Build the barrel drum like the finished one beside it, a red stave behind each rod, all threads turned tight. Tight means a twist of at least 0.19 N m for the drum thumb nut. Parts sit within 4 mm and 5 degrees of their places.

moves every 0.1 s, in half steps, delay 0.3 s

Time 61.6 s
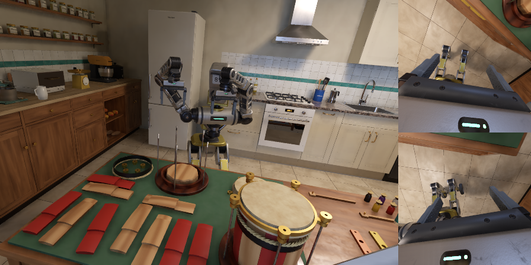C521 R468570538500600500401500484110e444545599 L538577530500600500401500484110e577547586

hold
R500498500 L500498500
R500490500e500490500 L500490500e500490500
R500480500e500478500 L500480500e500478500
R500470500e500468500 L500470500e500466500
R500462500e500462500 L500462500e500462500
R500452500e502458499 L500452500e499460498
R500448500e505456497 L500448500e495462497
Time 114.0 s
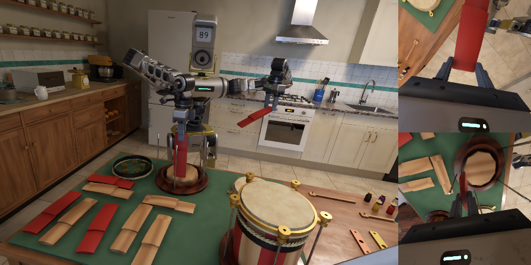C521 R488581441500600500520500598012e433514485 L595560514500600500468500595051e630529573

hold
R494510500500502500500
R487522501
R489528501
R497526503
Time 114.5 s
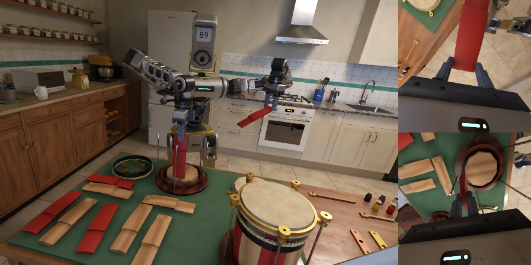C521 R488582441500600500521500598012e432514485 L595560514500600500468500595051e630529573

R501524504e493518494
R499524502e494522492
R499528502
R500526500
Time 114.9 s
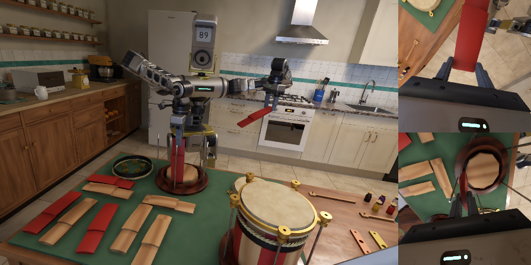C521 R487588441500600500521500598012e431517484 L595560514500600500468500595051e630529573

R500516500
hold
L498500499
hold
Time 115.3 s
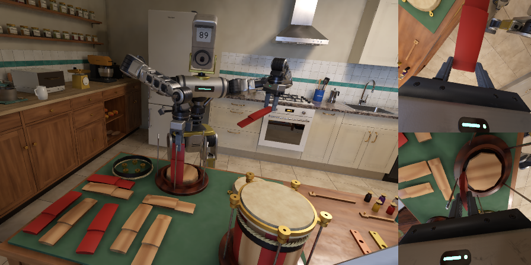C521 R486592441500600500521500598012e430519483 L595560514500600500468500595051e630529573

R500500500
L500500500
hold
hold
R500500500500500500511
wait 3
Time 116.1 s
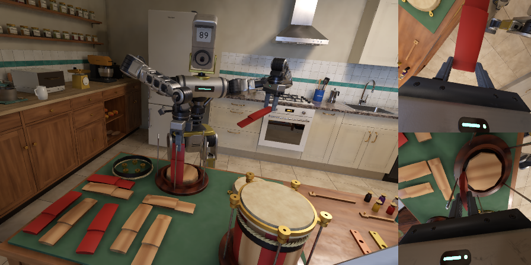C521 R486592441500600500521500598012e430519483 L595560514500600500468500595051e630529573

R500498500
R500478500 L489504493502502509500
R500450500 L475508487504504518500
R499440502501498498500 L469510483503504519500
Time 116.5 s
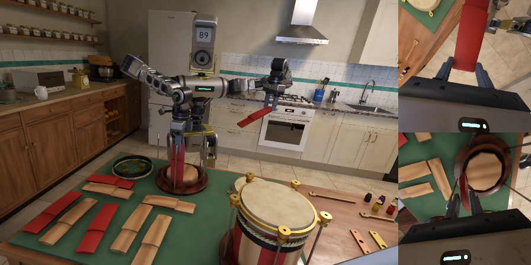C521 R486592441500600500521500598023e430519483 L595560514500600500468500595051e630529573

R501444504501494496500 L473510484503504519500
R503456505502486494500 L475510485503504519500
R507466506500480492500 L473510486503504519500
R508472510500478492500 L473510486501504519500
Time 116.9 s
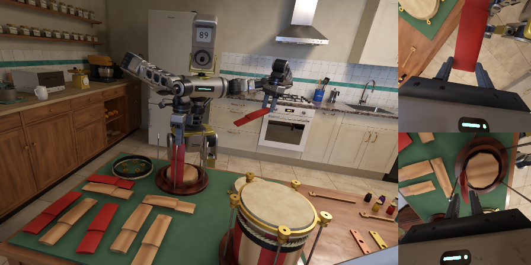C521 R487584441500600500520500598023e429517485 L591562512491600502470496595051e630530571

R509474513499476489500 L473510486501504519500
R509474513499476489500e487494509 L475508485501504519500
R510476511499478489500 L475508485501504519500
R509476513498478491500 L475508485501504519500
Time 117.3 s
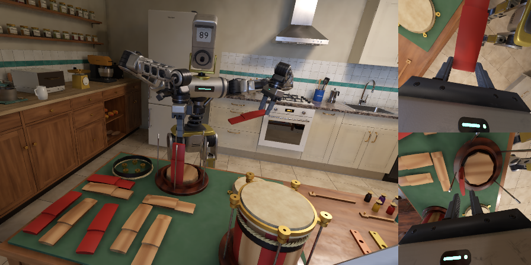C521 R488575443507600501506499600023e426516486 L585564508475597504475489596051e630532567

R510478515498478491503 L475508487501502519500
R512476516499478489500 L475508487504504518500
R512476516497478489500 L475508487502504517500
R512478516496478491500 L475508485501504519500e498506491
